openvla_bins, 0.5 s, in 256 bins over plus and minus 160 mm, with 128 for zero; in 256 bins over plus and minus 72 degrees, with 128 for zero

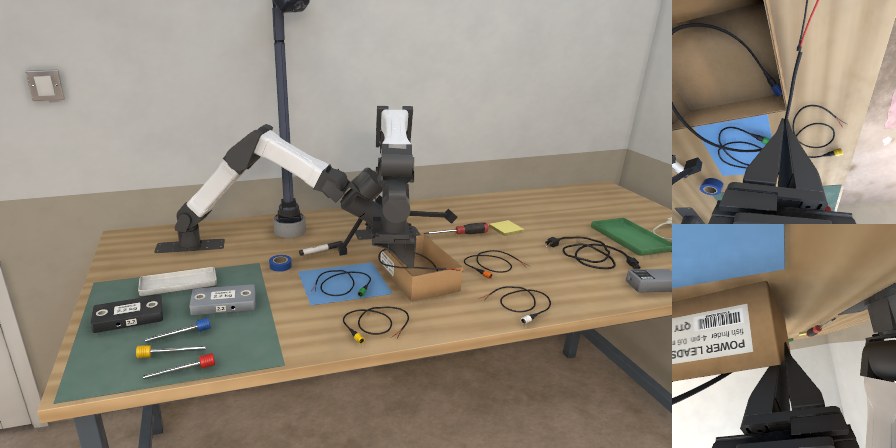R 157 50 1427, 78 40 49, -34 -38 86, 2. L 178 92 1232, 1 92 40, -5 40 -92, 2. Camera 692, 0 -91 -41

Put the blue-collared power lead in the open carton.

128 128 128 128 128 128 0 180 92 162 122 68 104 0
